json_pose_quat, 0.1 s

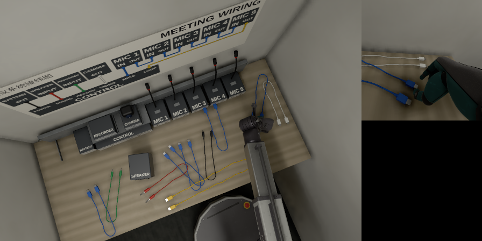R 677 -352 51, 29 -19 -94, -60 -80 -3, 14, tips 15 25 122, 15 70 123, 6 36 87, -8 32 78, -18 32 70. Base. Camera 626 145 1404, 17 -7 -98, -42 -91 0
{"arm": {"position": [0.677, -0.352, 0.051], "rotation": [0.043, 0.933, -0.315, 0.169], "gripper": 0.014, "thumb": [0.015, 0.025, 0.122], "index": [0.015, 0.070, 0.123], "middle": [0.006, 0.036, 0.087], "ring": [-0.008, 0.032, 0.078], "little": [-0.018, 0.032, 0.070]}, "base": [0.000, 0.000, 0.000]}

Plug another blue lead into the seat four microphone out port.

{"arm": {"position": [0.674, -0.358, 0.045], "rotation": [0.044, 0.931, -0.319, 0.169], "gripper": 0.013, "ring": [-0.008, 0.031, 0.078]}}
